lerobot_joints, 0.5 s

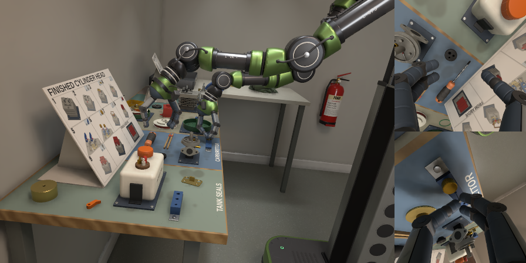R joints -14 20 65 6 -56 -138, 602 -10 38, -16 50 -85, -90 29 34, 0, tips 0 -8 145, 12 7 147, -12 5 146. L joints -7 41 48 -34 -56 -128, 770 199 136, 8 5 -100, 82 56 10, 69, tips 0 44 143, 12 -42 145, -12 -42 145. Torso joints 766. Base. Camera 607 1033 426, 4 -94 -34, -99 -7 9
{"right_j1.pos": -13.6, "right_j2.pos": 20.4, "right_j3.pos": 64.7, "right_j4.pos": 6.2, "right_j5.pos": -55.6, "right_j6.pos": -137.7, "right_grip.pos": 0, "right_thumb_x.pos": 0.0, "right_thumb_y.pos": -8.1, "right_thumb_z.pos": 145.2, "right_index_x.pos": 11.5, "right_index_y.pos": 7.4, "right_index_z.pos": 147.0, "right_middle_x.pos": -11.5, "right_middle_y.pos": 4.9, "right_middle_z.pos": 146.3, "left_j1.pos": -6.9, "left_j2.pos": 40.6, "left_j3.pos": 48.3, "left_j4.pos": -34.4, "left_j5.pos": -56.4, "left_j6.pos": -127.8, "left_grip.pos": 54, "left_thumb_x.pos": 0.0, "left_thumb_y.pos": 43.6, "left_thumb_z.pos": 143.1, "left_index_x.pos": 11.5, "left_index_y.pos": -42.3, "left_index_z.pos": 144.5, "left_middle_x.pos": -11.5, "left_middle_y.pos": -42.0, "left_middle_z.pos": 144.5, "t1.pos": 766.0, "forward.pos": 0.0, "left.pos": 0.0, "turn_left.pos": 0.0}

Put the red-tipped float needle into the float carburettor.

{"right_j1.pos": -13.6, "right_j2.pos": 19.9, "right_j3.pos": 69.3, "right_j4.pos": 6.0, "right_j5.pos": -59.6, "right_j6.pos": -137.2, "right_grip.pos": 0, "right_thumb_x.pos": 0.0, "right_thumb_y.pos": -6.4, "right_thumb_z.pos": 144.8, "right_index_x.pos": 11.5, "right_index_y.pos": 5.1, "right_index_z.pos": 146.1, "right_middle_x.pos": -11.5, "right_middle_y.pos": 5.1, "right_middle_z.pos": 146.3, "left_j1.pos": -6.9, "left_j2.pos": 40.6, "left_j3.pos": 48.3, "left_j4.pos": -34.4, "left_j5.pos": -56.4, "left_j6.pos": -127.8, "left_grip.pos": 54, "left_thumb_x.pos": 0.0, "left_thumb_y.pos": 43.1, "left_thumb_z.pos": 143.1, "left_index_x.pos": 11.5, "left_index_y.pos": -42.2, "left_index_z.pos": 144.6, "left_middle_x.pos": -11.5, "left_middle_y.pos": -41.9, "left_middle_z.pos": 144.6, "t1.pos": 766.0, "forward.pos": 0.0, "left.pos": 0.0, "turn_left.pos": 0.0}
